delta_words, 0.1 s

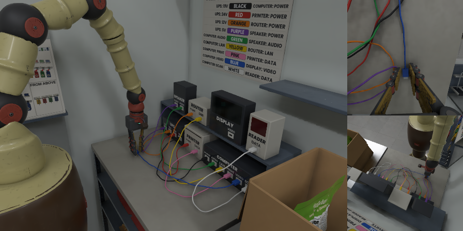R -172 631 1062, -4 100 6, -82 0 -58, 25. Base. Camera 660, 0 40 92, 100 0 0

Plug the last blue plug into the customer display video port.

R left 1 down 8 near 1 tipaway 0 B500500500
